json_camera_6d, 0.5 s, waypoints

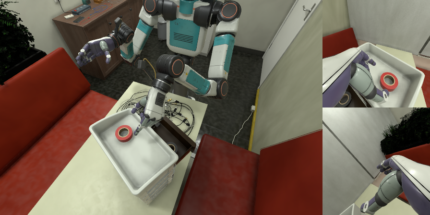R -273 -190 600, 3 89 -45, -100 -1 -9, 93, tips 15 -10 122, 21 103 119, 4 105 123, -13 105 119, -28 101 98. L -89 47 515, -67 55 50, -20 -78 59, 46, tips 15 -3 122, 15 -91 122, 6 -36 87, -9 -31 79, -18 -32 70. Camera 826, -2 -60 -80
{"right": {"position": [-0.273, -0.190, 0.600], "rotation": [0.082, -0.454, -0.887, -0.996, -0.010, -0.087], "gripper": 0.093, "thumb": [0.015, -0.010, 0.122], "index": [0.021, 0.103, 0.119], "middle": [0.004, 0.105, 0.123], "ring": [-0.013, 0.105, 0.119], "little": [-0.028, 0.101, 0.098]}, "left": {"position": [-0.089, 0.047, 0.515], "rotation": [-0.719, -0.297, -0.628, -0.197, -0.780, 0.594], "gripper": 0.046, "thumb": [0.015, -0.003, 0.122], "index": [0.015, -0.091, 0.122], "middle": [0.006, -0.036, 0.087], "ring": [-0.009, -0.031, 0.079], "little": [-0.018, -0.032, 0.070]}}

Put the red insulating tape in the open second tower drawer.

{"right": {"position": [-0.273, -0.190, 0.600], "rotation": [0.083, -0.454, -0.887, -0.996, -0.011, -0.087], "gripper": 0.093, "thumb": [0.015, -0.010, 0.122], "index": [0.021, 0.103, 0.119], "middle": [0.004, 0.105, 0.123], "ring": [-0.013, 0.105, 0.119], "little": [-0.028, 0.101, 0.098]}, "left": {"position": [-0.135, 0.077, 0.540], "rotation": [-0.720, -0.297, -0.627, -0.196, -0.781, 0.594], "gripper": 0.051, "thumb": [0.015, 0.000, 0.122], "index": [0.015, -0.095, 0.121], "middle": [0.007, -0.037, 0.087], "ring": [-0.009, -0.031, 0.078], "little": [-0.018, -0.032, 0.070]}}
